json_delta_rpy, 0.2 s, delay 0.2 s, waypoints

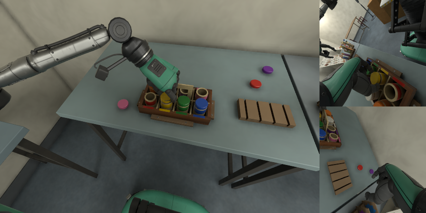R 519 -320 189, 10 -13 -99, 81 58 0, 30, tips 15 16 124, 15 78 126, 7 44 74, -10 40 66, -21 39 59. L 444 87 74, 23 -11 -97, 42 91 0, 21, tips 15 -22 124, 15 -71 125, 7 -45 62, -10 -42 56, -22 -42 51. Base. Camera 159 20 428, 55 18 -81, 24 -97 -5

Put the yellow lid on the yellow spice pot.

{"right": {"position": {"x": 0.1, "y": 0.4, "z": 0.5}, "thumb": {"thumb_x": 0.0, "thumb_y": -0.2, "thumb_z": 0.0}, "index": {"index_x": 0.0, "index_y": 0.1, "index_z": 0.0}, "middle": {"middle_x": 0.0, "middle_y": 0.0, "middle_z": 0.1}, "ring": {"ring_x": 0.0, "ring_y": 0.0, "ring_z": 0.1}, "little": {"little_x": 0.2, "little_y": 0.0, "little_z": 0.0}}, "left": {"position": {"x": -0.5, "y": -0.2, "z": -2.9}, "rotation": {"roll": 0.0, "pitch": 0.0, "yaw": 0.8}, "grip": 0.07, "thumb": {"thumb_x": 0.8, "thumb_y": -14.2, "thumb_z": -3.0}, "index": {"index_x": 1.6, "index_y": 14.5, "index_z": -3.2}, "middle": {"middle_x": 0.0, "middle_y": 0.0, "middle_z": -0.1}, "ring": {"ring_x": -0.2, "ring_y": -0.2, "ring_z": -0.1}, "little": {"little_x": 0.4, "little_y": 0.0, "little_z": -0.2}}, "base": {"forward": 0.3, "left": 0.3, "turn_left": 0.0}}
